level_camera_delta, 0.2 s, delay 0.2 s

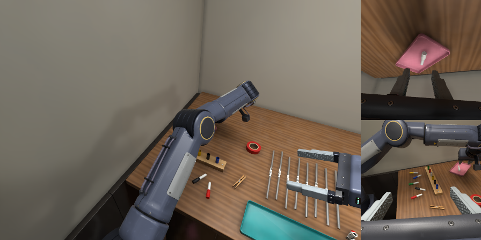R 291 386 276, -75 38 55, 60 1 80, 110. L 163 547 702, -39 80 45, -76 0 -65, 40. Camera 1447, 0 64 77, 100 0 0

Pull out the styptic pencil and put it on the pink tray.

done
